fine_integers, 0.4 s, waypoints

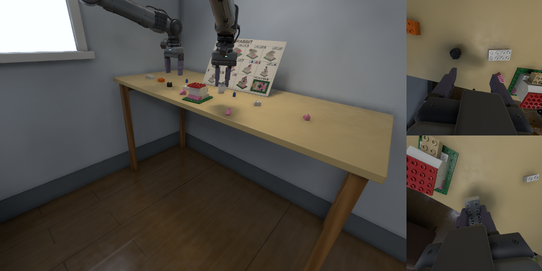R 186 -174 843, 0 0 -100, 70 -71 0, 30. L 224 174 834, -1 -1 -100, 11 -99 1, 78. Base. Camera -490 -669 1026, 67 58 -46, 67 -74 5
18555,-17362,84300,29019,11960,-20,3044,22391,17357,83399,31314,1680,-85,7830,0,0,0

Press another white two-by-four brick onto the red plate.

16805,-6302,84912,22830,21547,-85,22,24460,29518,81970,31411,1122,36,7830,8,-13,-2
